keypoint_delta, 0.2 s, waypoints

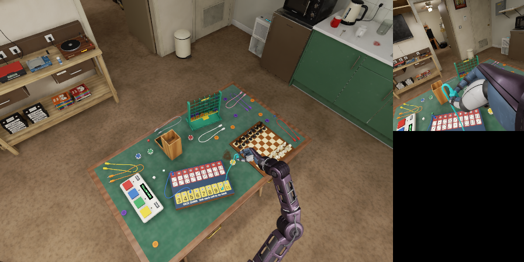R 202 924 517, -82 57 9, 11 0 99, 2, tips 13 29 104, 14 50 105, 6 38 55, -8 35 49, -18 34 44. Base. Camera 1472, 0 81 59, 100 0 0

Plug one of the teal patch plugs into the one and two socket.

R499499499500501505499501496t501506498i500495499m500500500r499499500l500500500 B509477499
